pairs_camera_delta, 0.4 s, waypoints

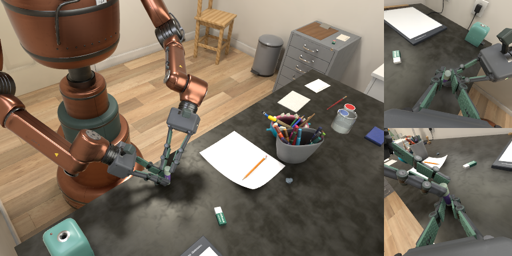R -97 165 934, 79 44 42, 2 67 -74, 18. L -76 119 902, -32 94 -12, -93 -29 22, 19. Camera 786, 7 -74 -67

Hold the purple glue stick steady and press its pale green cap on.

R: position x=+0 y=+1 z=+0 rotation rx=+0.0 ry=+0.0 rz=+0.1 grip=+16 | L: position x=+0 y=+0 z=+1 rotation rx=+0.2 ry=+0.0 rz=+0.0 grip=+14
